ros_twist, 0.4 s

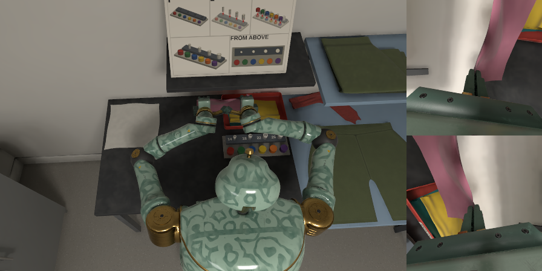R 660 -91 186, 87 0 -50, 50 0 87, 2. L 662 82 186, 87 -1 -50, -50 -1 -87, 2. Base. Camera -35 128 1197, 46 -3 -89, -6 -100 0

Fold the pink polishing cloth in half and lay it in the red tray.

right_twist: {linear: {x: 0.000, y: 0.000, z: 0.000}, angular: {x: 0.00, y: 0.00, z: 0.00}}
right_gripper: {position: 0.000}
left_twist: {linear: {x: 0.000, y: 0.000, z: 0.000}, angular: {x: 0.00, y: 0.00, z: 0.00}}
left_gripper: {position: 0.004}
cmd_vel: {linear: {x: 0.017, y: -0.057}, angular: {z: 0.001}}
